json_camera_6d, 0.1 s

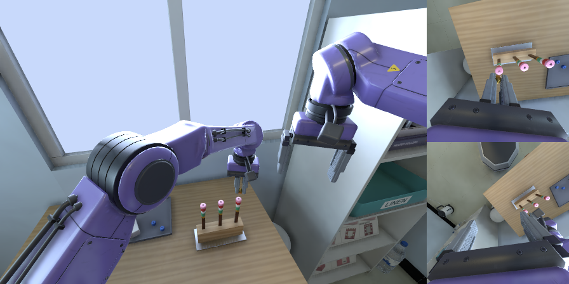R 201 61 386, 0 86 51, -97 -13 21, 94. L 93 161 612, 0 86 51, -99 -6 11, 13. Base. Camera 698, 0 -86 -51
{"right": {"position": [0.201, 0.061, 0.386], "rotation": [-0.247, 0.497, -0.832, -0.969, -0.129, 0.211], "gripper": 0.094}, "left": {"position": [0.093, 0.161, 0.612], "rotation": [-0.120, 0.505, -0.855, -0.993, -0.057, 0.105], "gripper": 0.013}, "base": [0.000, 0.000, 0.000]}

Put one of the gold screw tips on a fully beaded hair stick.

{"right": {"position": [0.202, 0.061, 0.386], "rotation": [-0.248, 0.496, -0.832, -0.969, -0.129, 0.211], "gripper": 0.094}, "left": {"position": [0.093, 0.162, 0.612], "rotation": [-0.120, 0.506, -0.854, -0.993, -0.057, 0.106], "gripper": 0.000}, "base": [0.000, 0.000, 0.000]}
